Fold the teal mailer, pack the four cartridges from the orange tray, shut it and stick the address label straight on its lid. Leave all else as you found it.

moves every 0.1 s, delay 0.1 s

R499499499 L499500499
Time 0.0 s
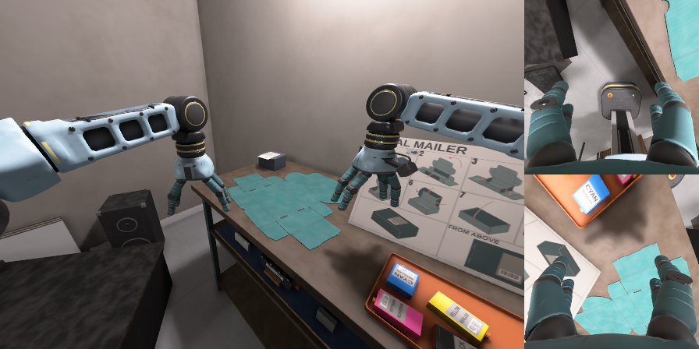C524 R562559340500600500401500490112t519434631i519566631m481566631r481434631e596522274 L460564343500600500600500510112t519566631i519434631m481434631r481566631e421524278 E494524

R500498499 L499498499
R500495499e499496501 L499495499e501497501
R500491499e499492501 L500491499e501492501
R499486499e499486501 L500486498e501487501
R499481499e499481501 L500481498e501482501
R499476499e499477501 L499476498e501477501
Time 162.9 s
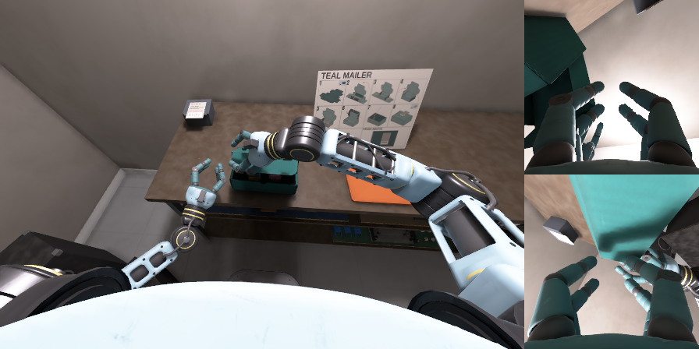C557 R483596329433565537490542410038t519473631i519527631m481527631r481473631e590578285 L458612332525484595416447513019t518518631i519482631m481482631r481518631e395600224 E504556

L482496538513499549500
L491500543514499548500e503508526
L503506548514501548500e510515535
Ri500501499 L514511552515503547500e514516545
L525516555514507545500
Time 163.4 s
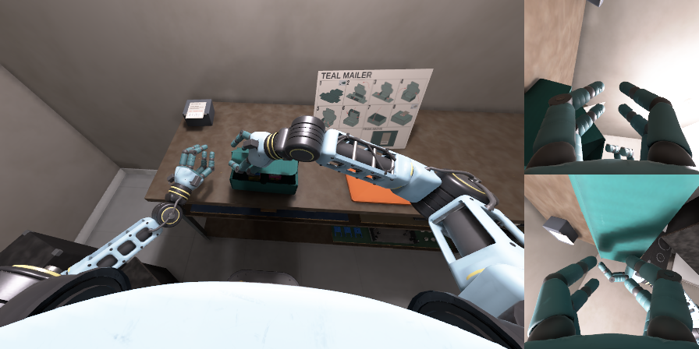C557 R483596328434565537490542410038t519473631i519527631m481527631r481473631e590578285 L451610347536486592467406499019t518518631i519482631m481482631r481518631e391598233 E504556

L534519557512511543500
L541521556509515538500
L545522554505519534500
L544521549499525528500
Ri500501501 L540520543493528524500
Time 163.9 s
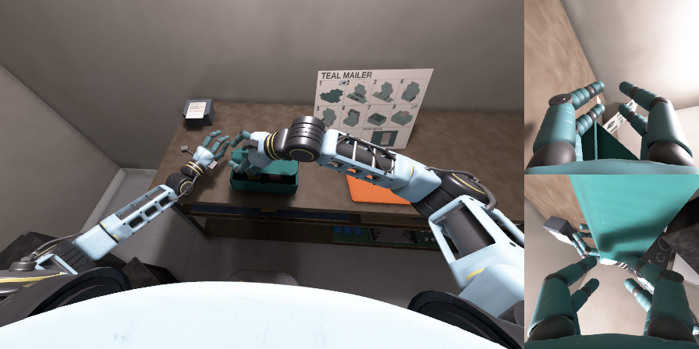C557 R482596328434565537490542410038t519473631i519527630m481527631r481473631e590578285 L464618368554495584519403482019t518518631i519482631m481482631r481518631e396598259 E504556

L529516533485532518500
L517512521477534512500
L502506506469535506500e536425565
L490501493463533501500
L490498485467526500500
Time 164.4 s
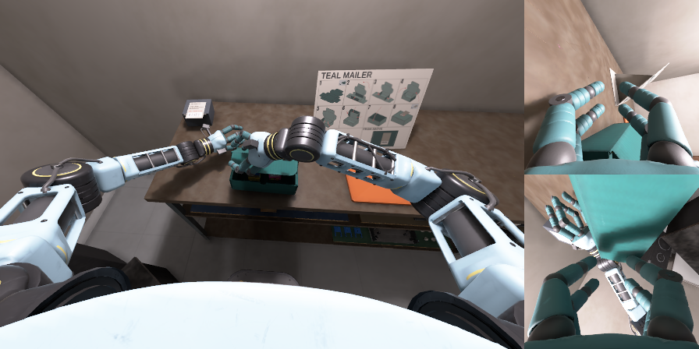C557 R482596328433565537490542410038t519473631i519527631m481527631r481473631e590578284 L478625379582519553531406487019t518518631i519482631m481482631r481518631e403573292 E504556

L499499482477516500500
L509502483
L513504485
L511504489
hold
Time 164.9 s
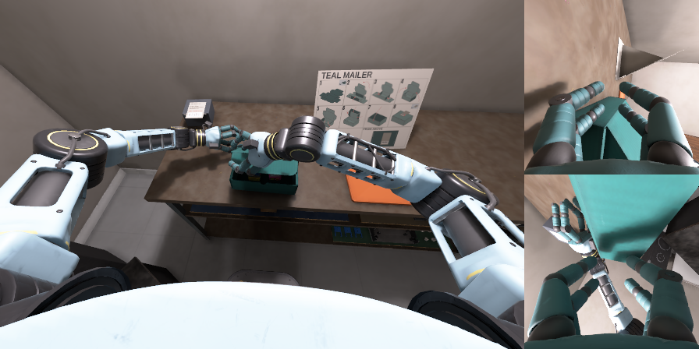C557 R482596328433565537490542410038t519473631i519527631m481527631r481473631e590578284 L477626374592531526530405508019t518518631i519482631m481482631r481518631e410564299 E504556

hold
hold
hold
Lm500499501
R501502498502499500500i500499500 L501499496
R502504497503498500500 L501499495500499500500
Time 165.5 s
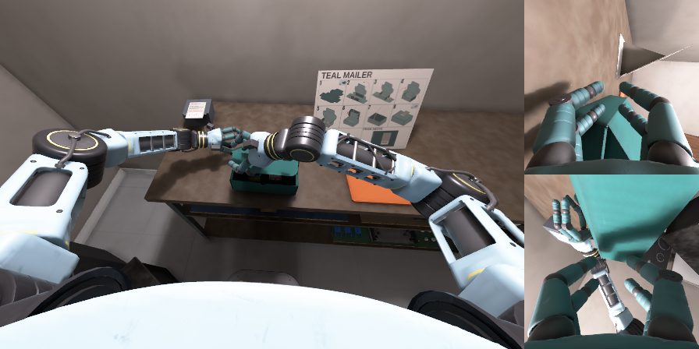C557 R482596328433565537490542410038t519473631i519528631m481527631r481473631e590578284 L479626372592531526530405508019t518518631i519482631m481483631r481518631e410564299 E504556

R502506498505498500500 L500499495500498500500
R502506499505499500500
R501509502507500500500 L500499497
R501511505509500499500
R501514507511500499500 L501500498m500498500
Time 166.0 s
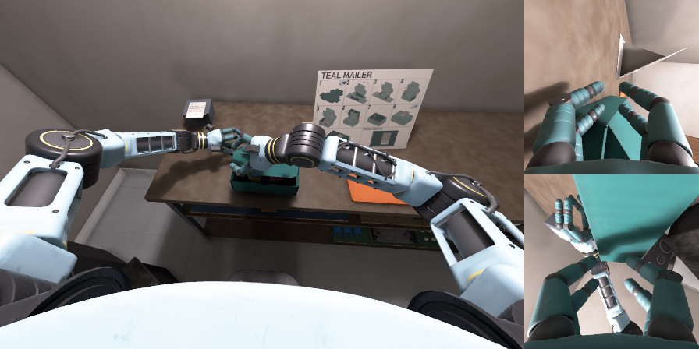C557 R483598328433562540492548413038t519473631i519527631m481527631r481473631e591579283 L478626372591531527530405508019t518518631i519482631m481482631r481518631e408563298 E504556

R502515508511500499500
R502515509506500500500
R502514511500500500500
R502513513495500500500
R502513514494500500500
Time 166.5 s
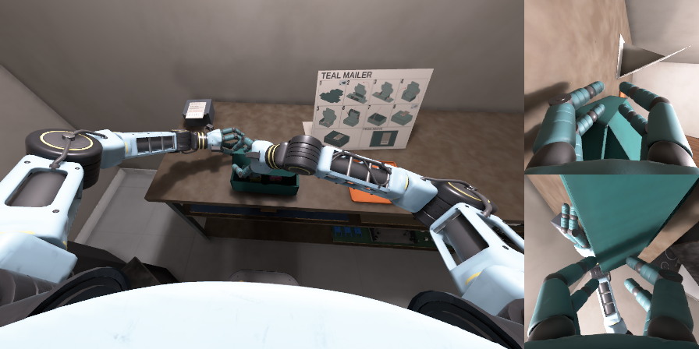C557 R483603332433559545493555417038t519473631i519527631m481527631r481473631e591581281 L478626372591531527530405508019t518518631i519482631m481482631r481518631e409564298 E504556

R502512513494500501500i500499500
R502511511495500501500
R501509510496500501500
R501509509497500500500
R500510505497500500500
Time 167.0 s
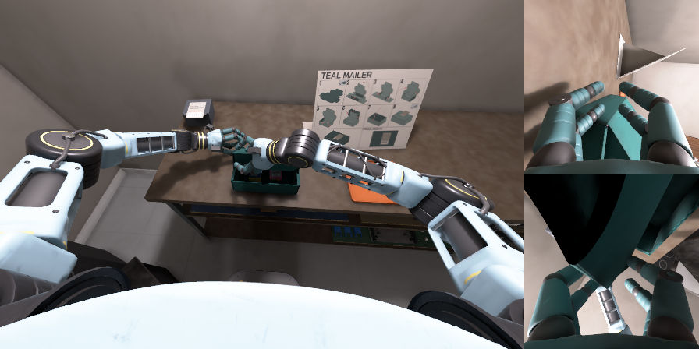C557 R484607336433562541492548413039t519472631i519528631m481527631r481473631e590581283 L478626372591531527530405508019t518518631i519482631m481482631r481518631e408564298 E504556

R499513500497500501500i500498500
R499514495497500501500
R499516492497499501500t500503500
R498516491t500504499i500495499m500496499r500505499
R498515490t501509499i500489498m500490498r500511498
